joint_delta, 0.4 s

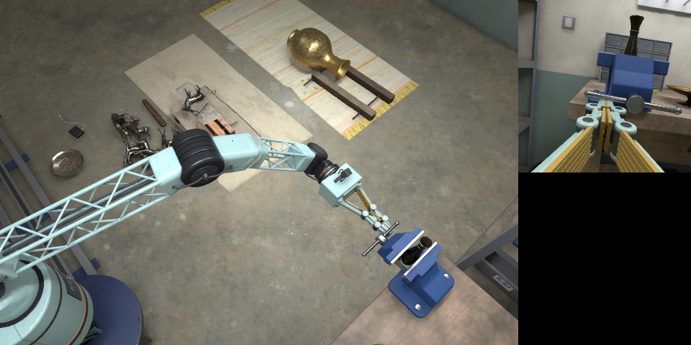R joints 16 75 55 81 -79 -49, 1002 -621 907, -4 -100 -1, -100 4 0, 0. Torso joints 35. Base. Camera 406 -697 2051, 33 38 -87, 74 -67 -1

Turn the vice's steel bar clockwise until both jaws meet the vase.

R500493511489506505500 B500500500
